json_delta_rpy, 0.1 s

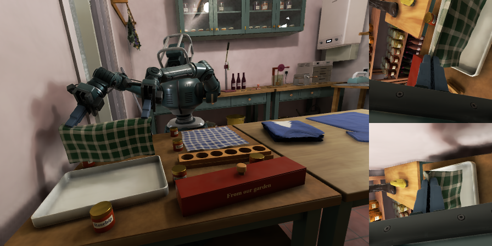R 783 -235 998, 76 -19 -62, -65 -34 -68, 2. L 726 -26 995, 81 3 -58, -56 -25 -79, 2. Base. Camera 1230 161 1105, -96 -12 -26, -10 99 -8

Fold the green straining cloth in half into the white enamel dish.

{"right": {"grip": 0.00}, "left": {"grip": 0.04}, "base": {"forward": 4.8, "left": -2.0, "turn_left": 0.3}}
